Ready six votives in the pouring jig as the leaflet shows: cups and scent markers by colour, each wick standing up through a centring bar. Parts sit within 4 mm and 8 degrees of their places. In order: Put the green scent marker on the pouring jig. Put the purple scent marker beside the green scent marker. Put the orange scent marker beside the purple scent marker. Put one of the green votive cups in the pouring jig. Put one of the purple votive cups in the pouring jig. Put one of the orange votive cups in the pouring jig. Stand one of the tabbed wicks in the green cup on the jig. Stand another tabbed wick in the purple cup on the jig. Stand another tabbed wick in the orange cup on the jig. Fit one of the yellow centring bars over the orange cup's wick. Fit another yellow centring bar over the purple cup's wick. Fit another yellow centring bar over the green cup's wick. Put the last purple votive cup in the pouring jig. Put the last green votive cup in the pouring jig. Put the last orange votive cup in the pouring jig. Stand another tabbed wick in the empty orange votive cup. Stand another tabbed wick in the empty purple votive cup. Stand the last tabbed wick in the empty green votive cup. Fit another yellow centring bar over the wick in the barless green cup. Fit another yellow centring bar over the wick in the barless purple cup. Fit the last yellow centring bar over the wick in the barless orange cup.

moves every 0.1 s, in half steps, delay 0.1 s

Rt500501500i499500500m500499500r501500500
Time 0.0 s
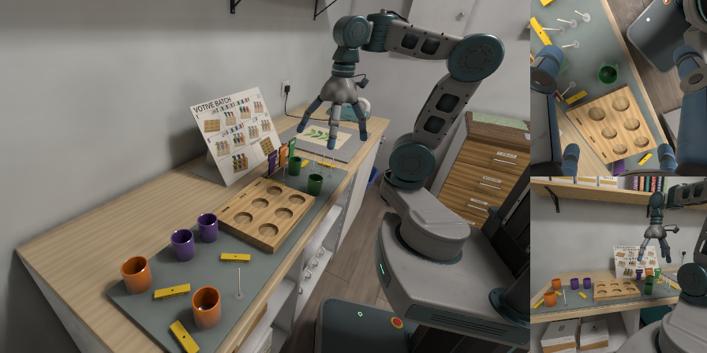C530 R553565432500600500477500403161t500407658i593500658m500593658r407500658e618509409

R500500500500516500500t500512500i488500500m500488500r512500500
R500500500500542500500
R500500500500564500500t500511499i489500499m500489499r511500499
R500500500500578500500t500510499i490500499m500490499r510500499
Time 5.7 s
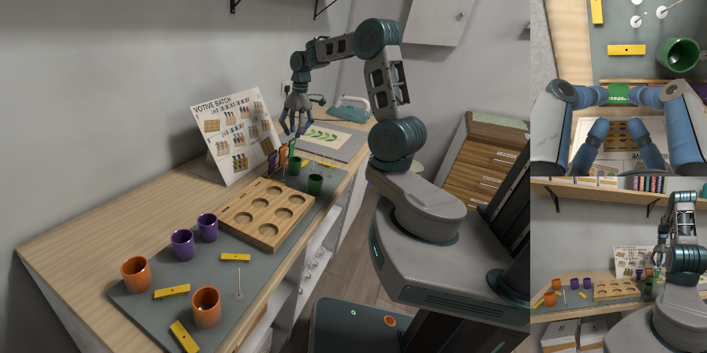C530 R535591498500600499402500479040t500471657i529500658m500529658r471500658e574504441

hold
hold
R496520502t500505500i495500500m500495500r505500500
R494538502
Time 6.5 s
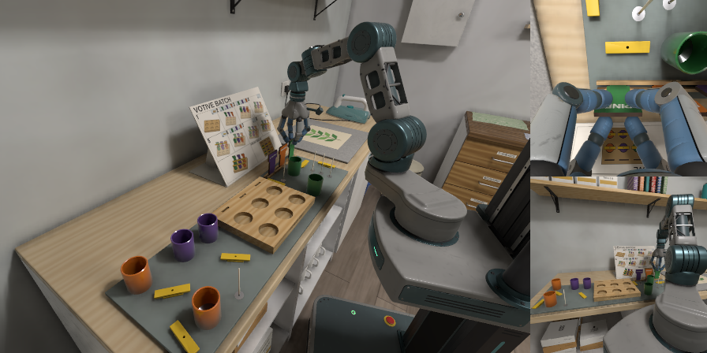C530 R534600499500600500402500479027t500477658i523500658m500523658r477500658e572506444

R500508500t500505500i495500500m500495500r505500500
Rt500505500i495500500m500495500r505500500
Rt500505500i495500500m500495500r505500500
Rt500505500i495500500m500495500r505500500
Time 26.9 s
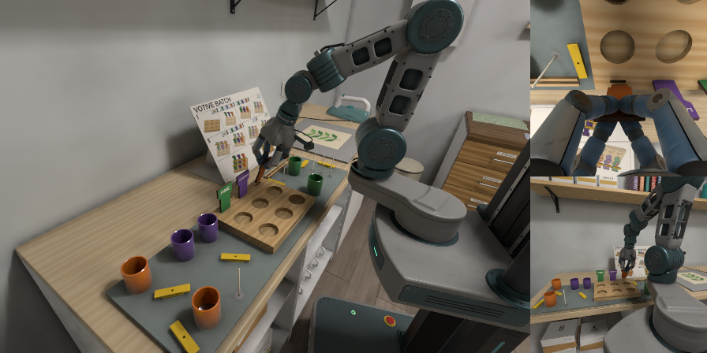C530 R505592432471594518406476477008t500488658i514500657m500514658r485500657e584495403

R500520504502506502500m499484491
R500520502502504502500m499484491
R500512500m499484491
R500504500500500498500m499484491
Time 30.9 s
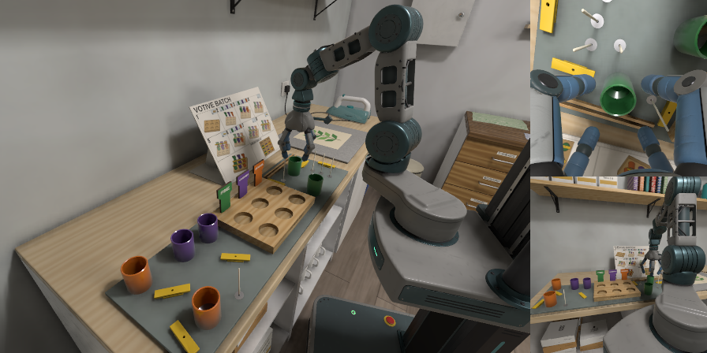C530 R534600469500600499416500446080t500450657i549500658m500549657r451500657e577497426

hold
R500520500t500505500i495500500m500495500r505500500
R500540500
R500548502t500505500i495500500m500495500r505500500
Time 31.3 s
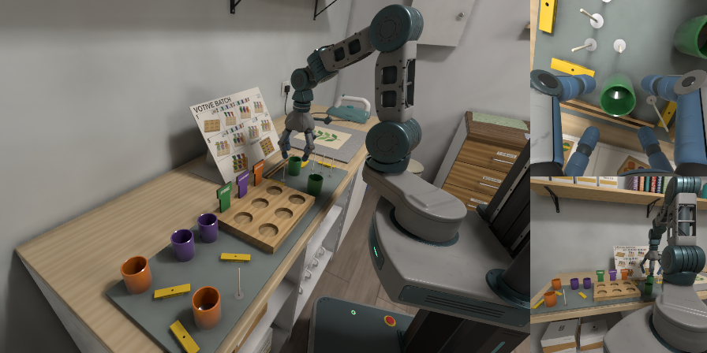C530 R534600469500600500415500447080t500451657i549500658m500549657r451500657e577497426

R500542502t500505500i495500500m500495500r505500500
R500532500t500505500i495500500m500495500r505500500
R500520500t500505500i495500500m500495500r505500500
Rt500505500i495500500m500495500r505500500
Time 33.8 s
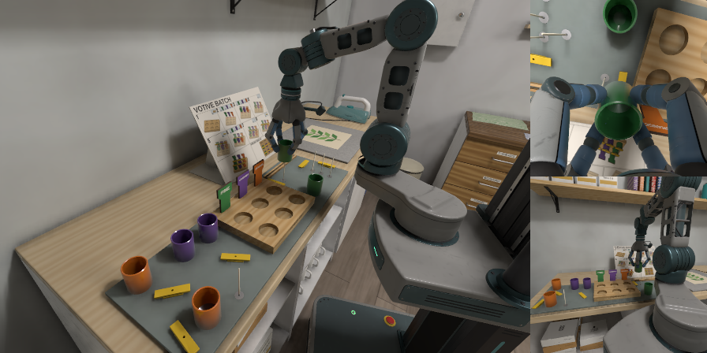C530 R520585445500600500409500459047t500468657i532500657m500533657r467500657e579495412

R446506407498512500500
R448508408498512500500
R448510408500512500500
R448510406500512500500
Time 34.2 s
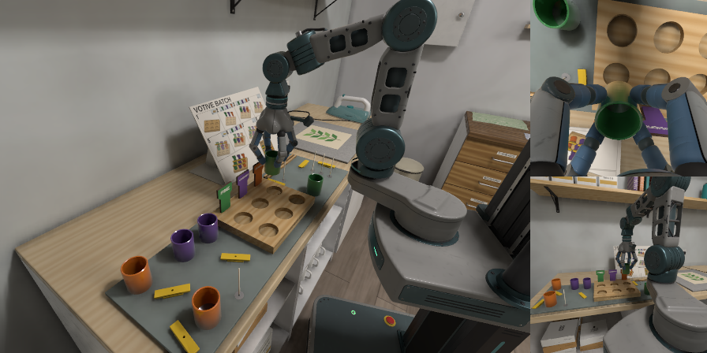C530 R509586425501600500406501467047t500468657i532500657m500533657r467500657e574495406

R446510405498512500500
R446512407498510502500
R448516410500508502500
R452524416500508502500
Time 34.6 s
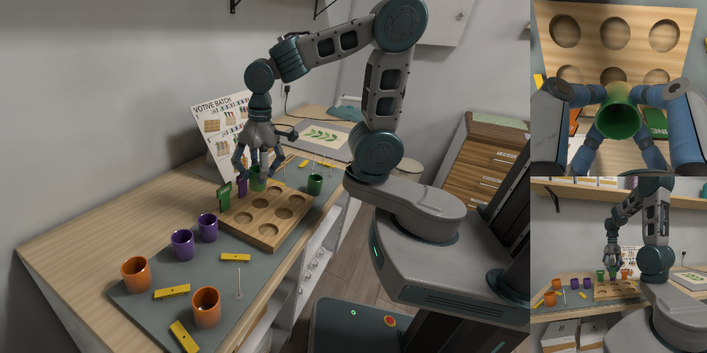C530 R498589405500600500403500475047t500468657i532500657m500533657r467500657e564495400

R457538426500506500500
R470546447
R485546473
R496532492498500502500i486501495r515501495
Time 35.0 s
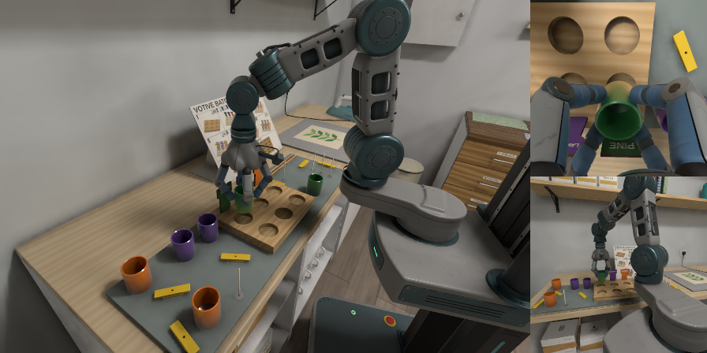C530 R490597392501600501402501479047t500468657i532500657m500533657r467500657e553496393

R500514500i486501495r515501495
Ri486501495r515501495
Ri486501494r515501494
Ri486501494m500484494r515501494
R502502500i486501495r515501494
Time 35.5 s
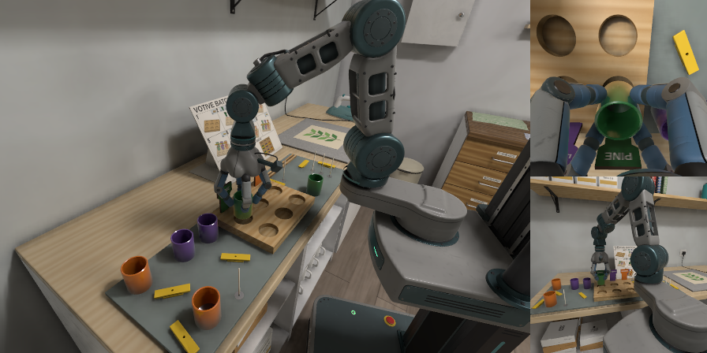C530 R489600391500600500402500479047t500468657i532500657m500533657r467500657e551497393

R502512500i486501495r515501495
R502522500502500502500i486502495r515502495
R500524500i486502495r515502495
R500520500i486502495r515502494
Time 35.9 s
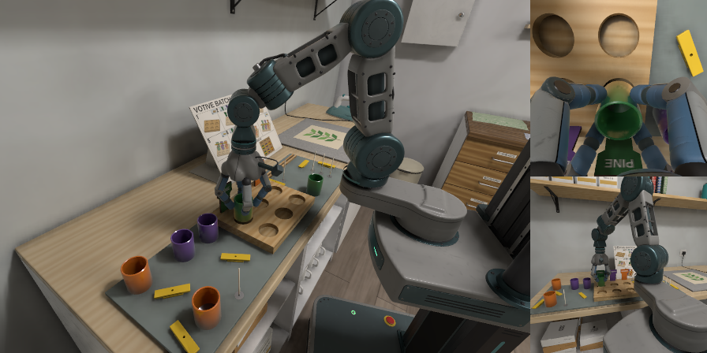C530 R490603391500600500402500479047t500468657i532500657m500533657r467500657e550497393

R500518500i486502495r515502494
R500518500i486502495r515502494
R500512500i486502495r515502495
Ri486502495r515502495
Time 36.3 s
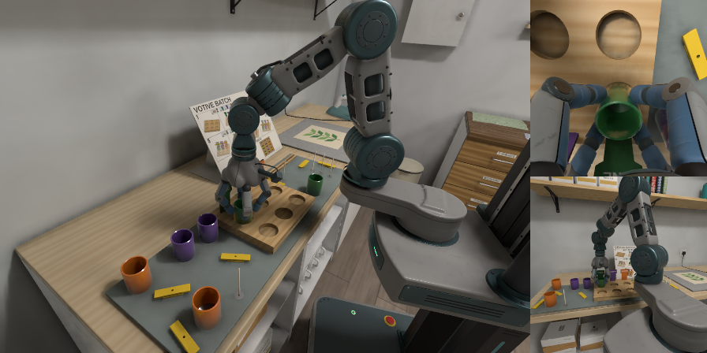C530 R490607391499600501402499479047t500468657i532500657m500533657r467500657e547498393

Ri486502495r515502495
Ri486502495r515502494
Ri486502495r515502494
R500500500t500505498i493501497m500492497r508501497
Rt500499500i499500500m500501500r500500501
R500502500t500498500i502500500m500502500r498500500
Rt500496500i504500500m500504500r496500500
R500490500t500490500i511500500m500510500r489500499
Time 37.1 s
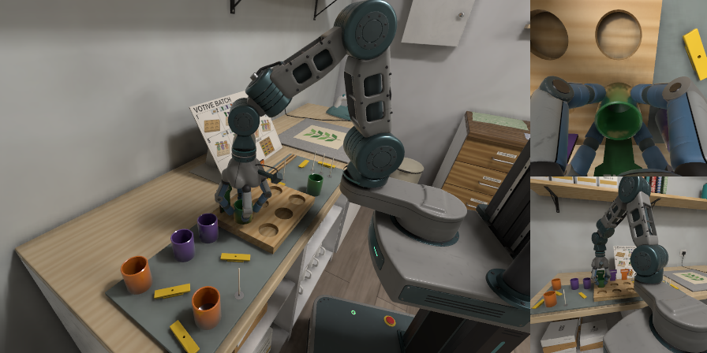C530 R490608391499600501402499479050t500466657i533500657m500535657r466500658e547498393

R500470500t500485500i517500500m500516500r484500499
R500444500i513500500m500512500r487500500
R500418500r493500500
R482414491t500498500
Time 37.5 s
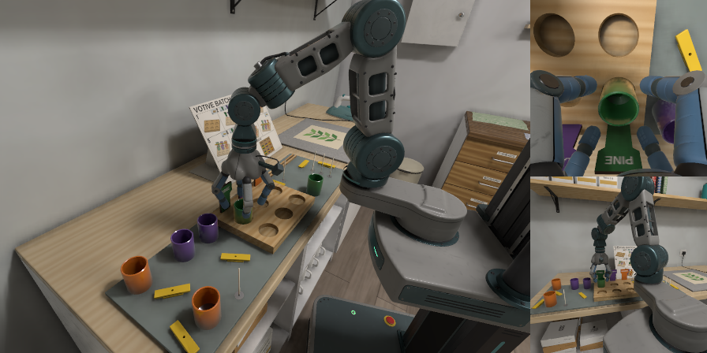C530 R490600391499600501402499479079t500451657i548500657m500549657r451500657e550497393

R453430474
R424458459
R408484448500500496500
R414516452
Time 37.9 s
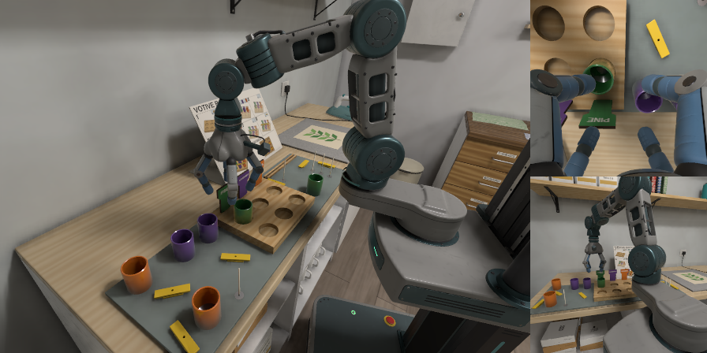C530 R479587385499600501402500479081t500450657i549500657m500550657r451500657e549497390

R436550463
R461566478
R484558491
R496540498
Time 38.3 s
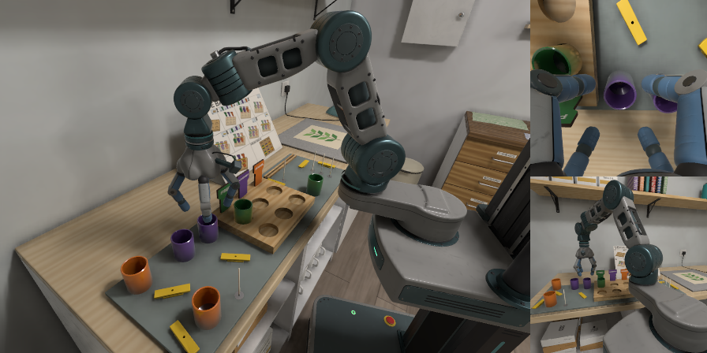C530 R467597379501600501402501479081t500450657i549500657m500550657r451500657e534503385

R500518500498500502500
R500504500
hold
hold
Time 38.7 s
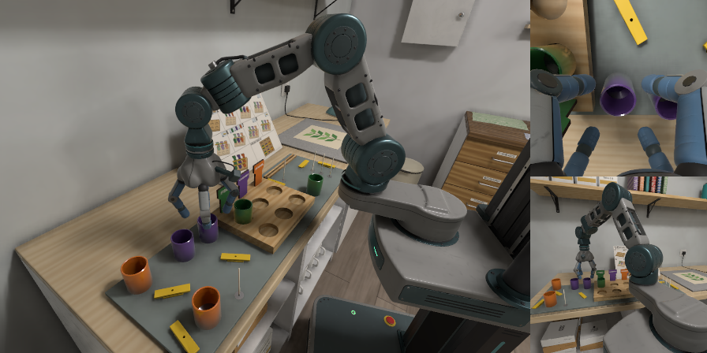C530 R467600379501600500402500479081t500450657i549500657m500550657r451500657e532504385

R500520500t500505500i495500500m500495500r505500500
R502540500
R502548500
R500542500t500505500i495500500m500495500r505500500
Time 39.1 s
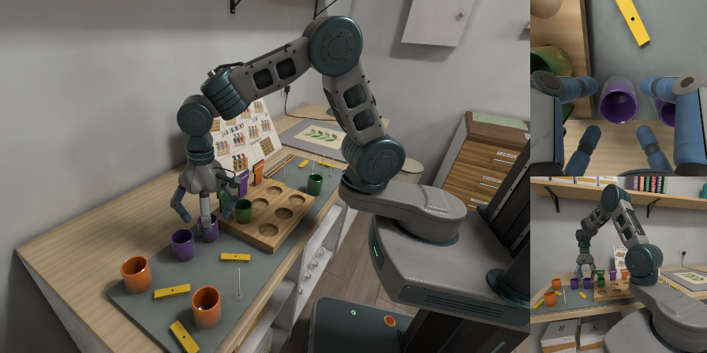C530 R467605379501600500402501479073t500454657i546500657m500546657r454500657e530505385

R502532500i495500500m500495500r505500500
R500520500t500504500i495500500m500495500r505500500
Rt500504500i495500500m500495500r505500500
Rt500504500i495500500m500495500r505500500
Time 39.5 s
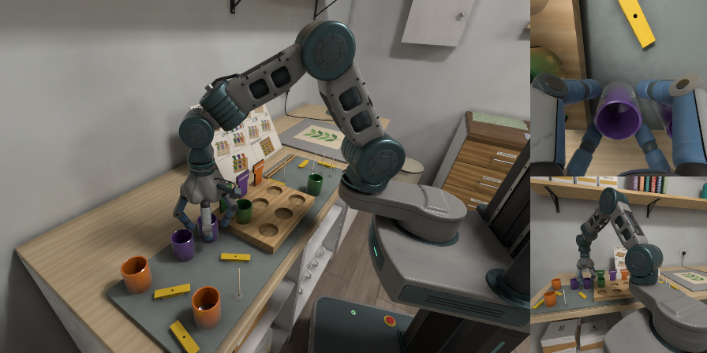C530 R467611379501600500402500479064t500458657i541500657m500542657r459500657e527507384

Rt500504500i495500500m500495500r505500500
Rt500504500i496500500m500495500r505500500
Rt500504500i496500500m500495500r505500500
Rt500504500i496500500m500495500r505500500
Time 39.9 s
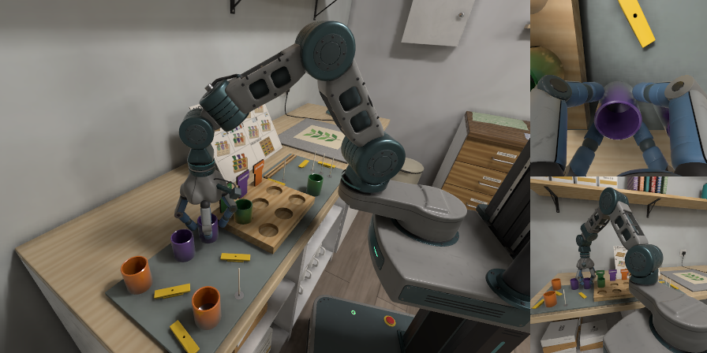C530 R467611379500600500402500479054t500463657i536500657m500536657r464500657e527507384

Rt500504500i496500500m500495500r499500500
Rt500500501i499500500m500499500r501500500
Rt500503499i494500498m500494498r508500498
R500490500t500507497i488500495m500488495r515500495
R500472500t500510496i484500494m500484494r517500494
R500444500
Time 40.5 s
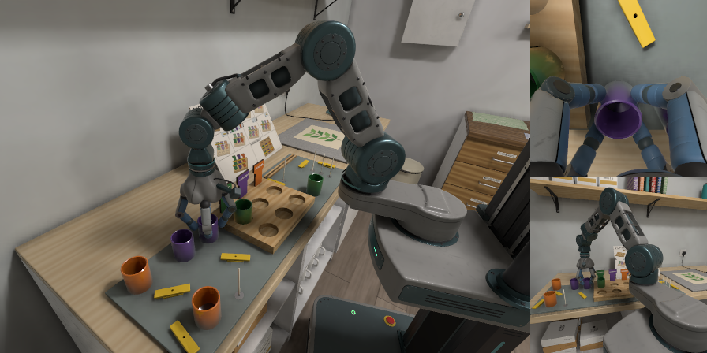C530 R467611379500600500402500479047t500467657i533500657m500533657r467500658e528507384

R500418500e534482510
R502402500
R502394502
R513404513
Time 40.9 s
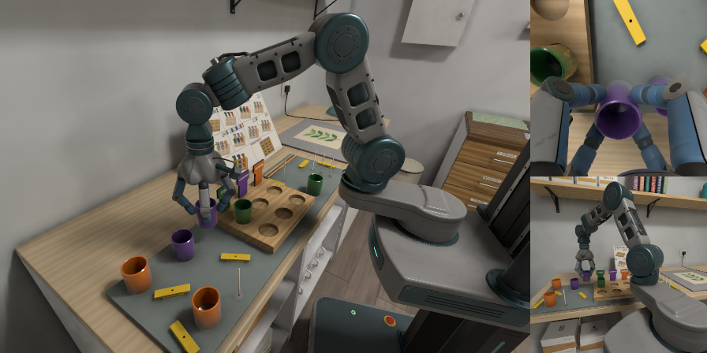C530 R467595379500600500402500479046t500467657i533500657m500532657r467500657e534503386

R539426534
R561454559
R575478569
R581500572
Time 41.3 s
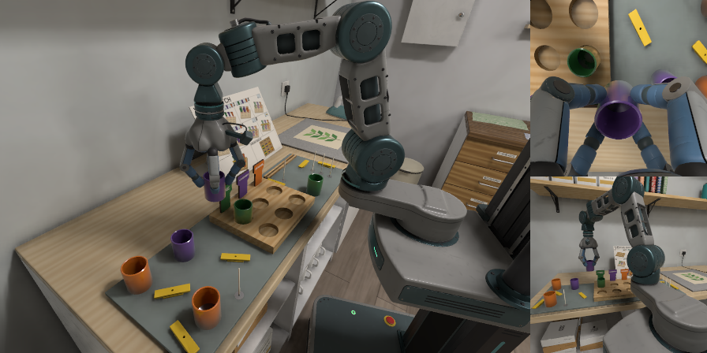C530 R474579385500600500402500479046t500467657i533500657m500532657r467500657e545498389

R581514572
R579526572
R575540569
R563556557
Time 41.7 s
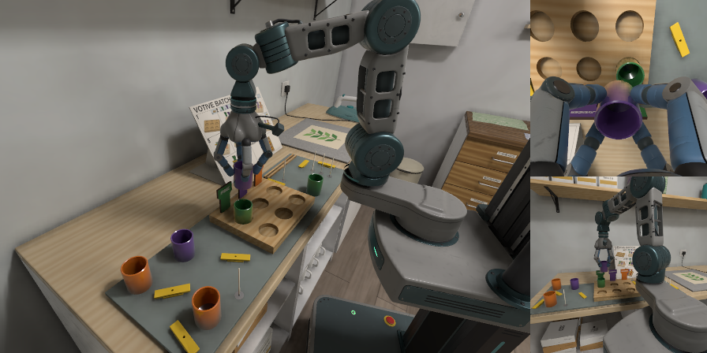C530 R489581398500600500402500479046t500467657i533500657m500532657r467500657e560495397

R544572540
R525572521
R510560508
R502536502
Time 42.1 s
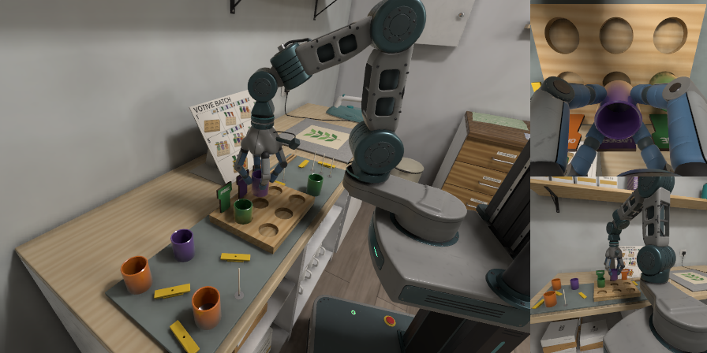C530 R501596409500600500402500479046t500467657i533500657m500532657r467500657e563495401

R500516500
hold
hold
hold
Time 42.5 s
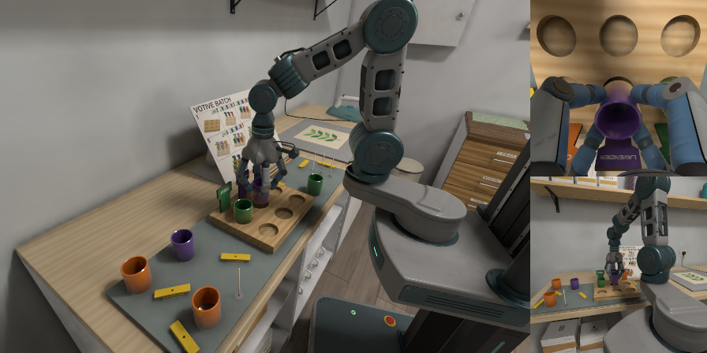C530 R501601409500600500402500479046t500467657i533500657m500532657r467500657e561496401

R500510500502500502500
R500522500
R500524500
R500522500
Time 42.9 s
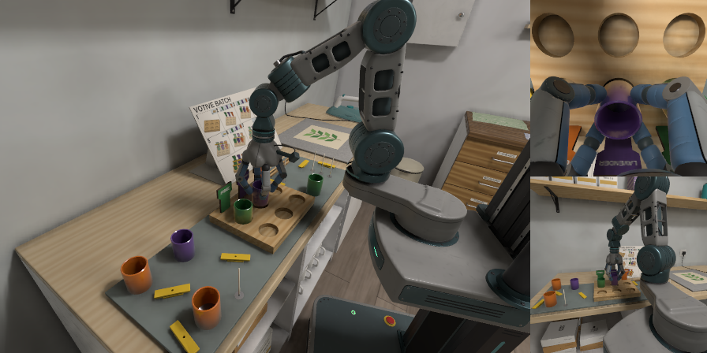C530 R501604409500600501402500479046t500467657i533500657m500532657r467500657e560496401

R500520500
R500518500
hold
R500502500
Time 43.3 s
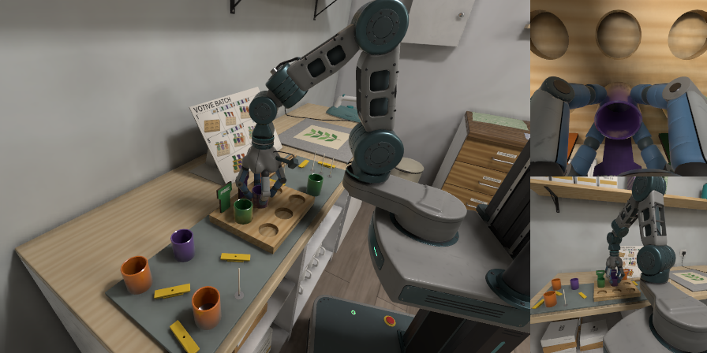C530 R501608409500600501402500479046t500467657i533500657m500532657r467500657e557496401

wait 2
R500500500t500504499i493500498m500493498r508500498
R500502500t500499500i499500500m500499500r500500499
Rt500498500i502500500m500502500r498500500
R500498500t500496500i504500500m500504500r496500500
R500480500t500490500i511500500m500511500r489500500
R500458500t500485500i516500500m500517500r484500500
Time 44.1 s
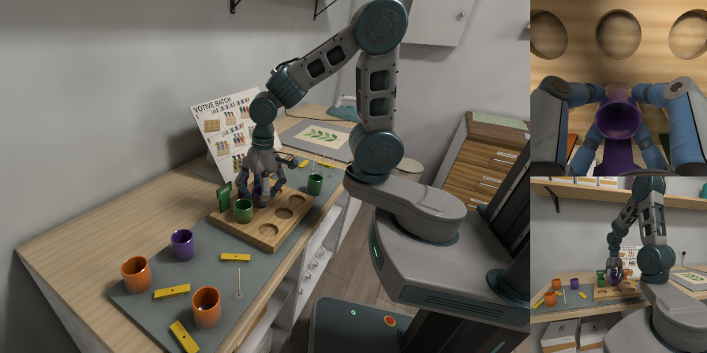C530 R501608409499600501402500479051t500465657i535500657m500534657r465500658e557496401

R500428500t500488500i513500500m500513500r487500500
R494412494t500494500i507500500r493500500
R473422473
R448446446
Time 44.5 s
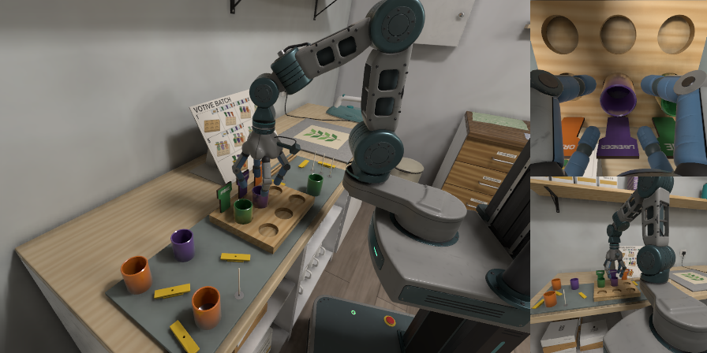C530 R501597409499600501402499479079t500451657i549500657m500548658r451500658e564495400

R429474427
R424492418
R422502416
R422504416
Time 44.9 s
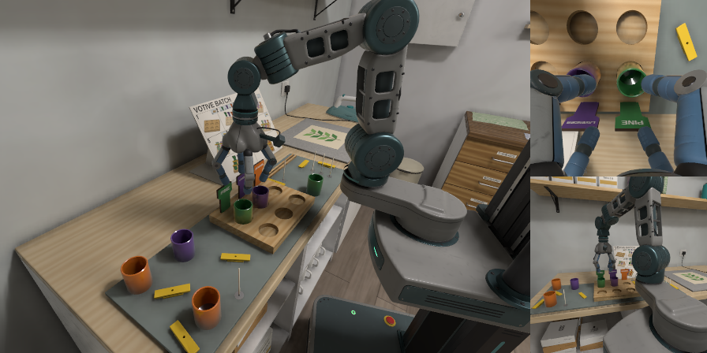C530 R488587396500600501402500479080t500451657i549500657m500550658r451500658e556496394

R422504418
R422504418
R422508418
R424512418
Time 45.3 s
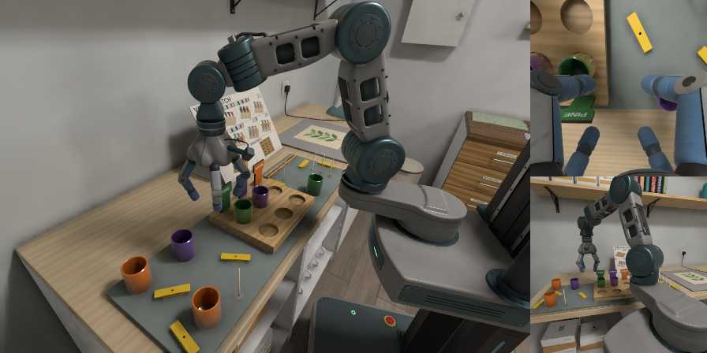C530 R472588378500600501402500479080t500451657i549500657m500550658r451500658e540500385

R424518418
R424522418
R424524418498500500500
R424524420
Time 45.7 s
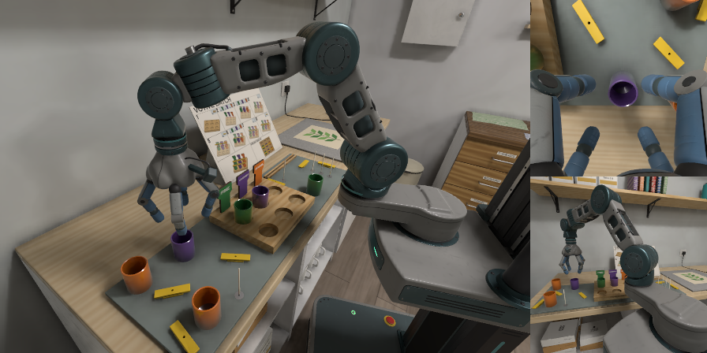C530 R455591361501600501402501479080t500451657i549500657m500550658r451500658e524509374

R425524425
R431524429
R450528448
R469530469
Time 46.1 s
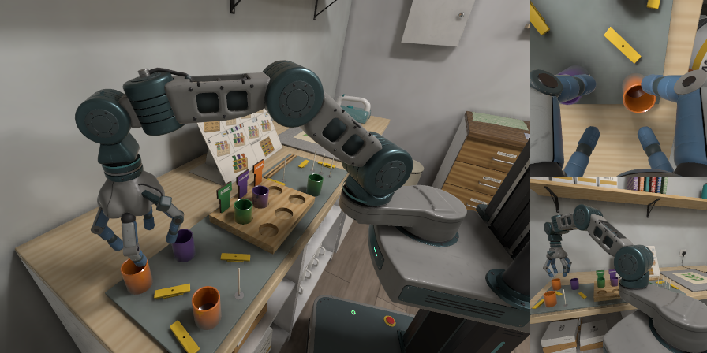C530 R440596345501600500402501479080t500451657i549500657m500550658r451500658e509525362

R486518489
hold
R500498500500500502500
R500498500
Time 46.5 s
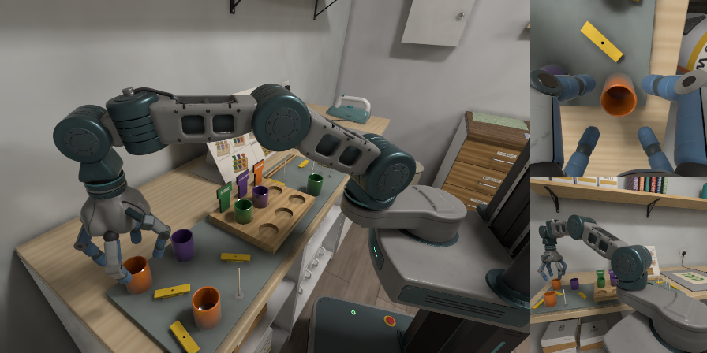C530 R436600341501600500402501479080t500451657i549500657m500550658r451500658e506531359

hold
R500510502t500505500i495500500m500495500r505500500
R500530500
R500544498i495500500m500495500r505500500
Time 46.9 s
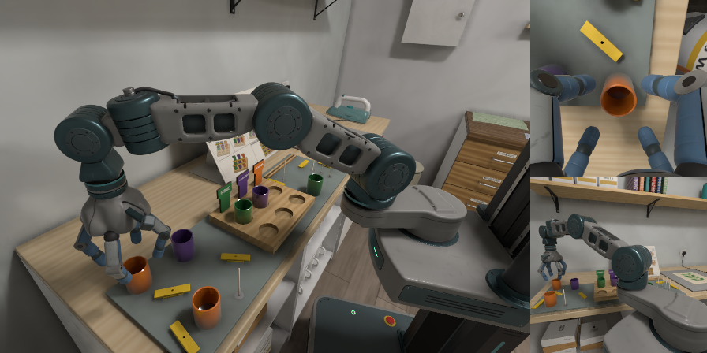C530 R436601341500600500402500479079t500452657i549500657m500549658r451500658e506531359

R500546498t500504500i495500500m500495500r505500500
R502538500t500504500i495500500m500495500r506500500
R500524500t500504500i495500500m500495500
R500512500t500504500i495500500m500495500r506500500
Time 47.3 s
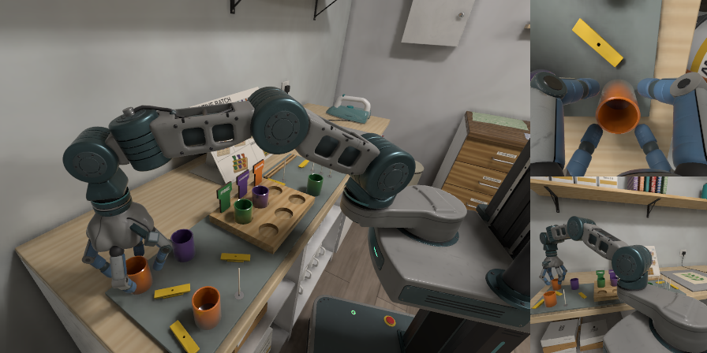C530 R437610341500600500402500479067t500458657i542500657m500543658r458500658e505533358

Rt500504500i495500500m500495500r505500500
Rt500504500i495500500m500495500r506500500
Rt500504500i495500500m500495500r506500500
Rt500504500i495500500m500495500r505500500
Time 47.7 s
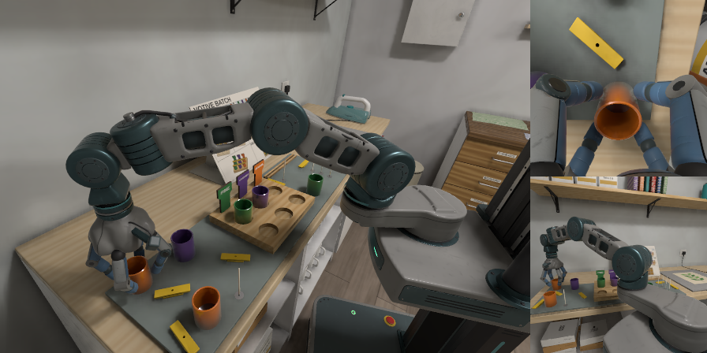C530 R437611341500600500402500479056t500462657i537500657m500537658r464500658e505533358

R500500500t500504500i495500500m500495500r500500499
Rt500504501i499500500m500499500r499500500
Rt500501500i496500499m500496499r505500499
Rt500505498i491500497m500490497r512500497
R500498500t500509496i485500494m500483494r517500494
R500480500i484500494m500483493r517500494
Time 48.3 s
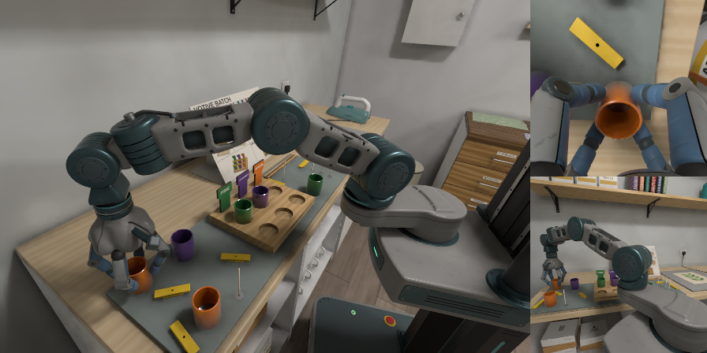C530 R437611341500600500402500479049t500466658i533500658m500534658r467500658e505533358

R502456502i484500494r516500494
R513428515
R527416531
R546420552
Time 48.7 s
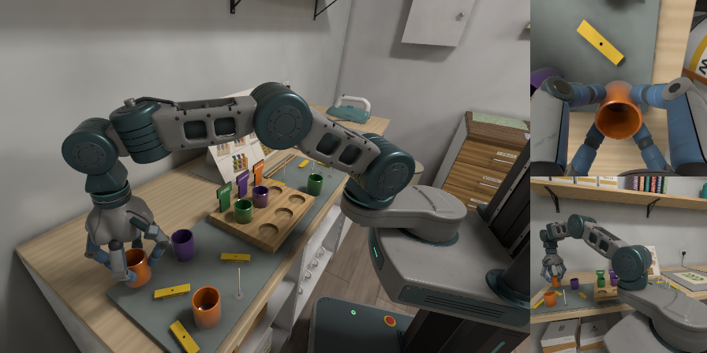C530 R437605341500600500402500479047t500467657i532500657m500533657r468500658e507529359

R561434569
R570450579e567426565
R572462583
R574468585
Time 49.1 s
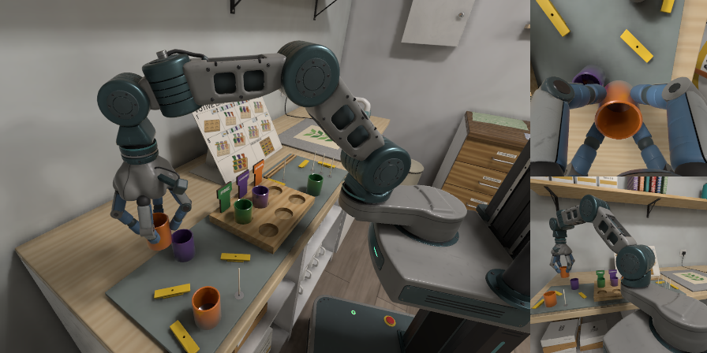C530 R449589354499600500402499479047t500467657i532500657m500533657r468500658e519513370

R574468583
R576468584
R574470585
R574476585
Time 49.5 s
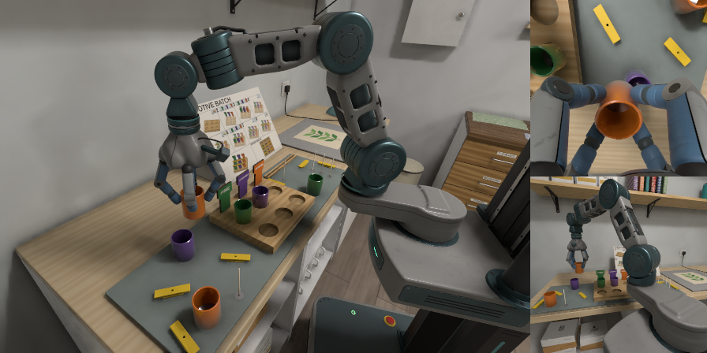C530 R464582372499600500402499479047t500467657i532500657m500533657r468500658e535502382

R576484586
R578492588
R578498590m501484494
R576506588m501484494
